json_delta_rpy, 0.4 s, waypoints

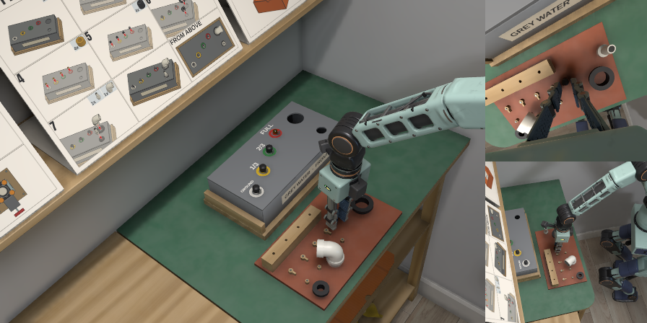R 482 201 839, 9 1 -100, 17 -99 0, 25. Base. Camera -160 704 1871, 64 -28 -71, -49 -87 -10

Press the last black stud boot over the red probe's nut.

{"arm": {"position": {"x": 7.0, "y": 0.3, "z": 14.6}, "rotation": {"roll": 2.4, "pitch": -15.5, "yaw": 1.8}}, "base": {"forward": -0.1, "left": 0.0, "turn_left": 0.0}}
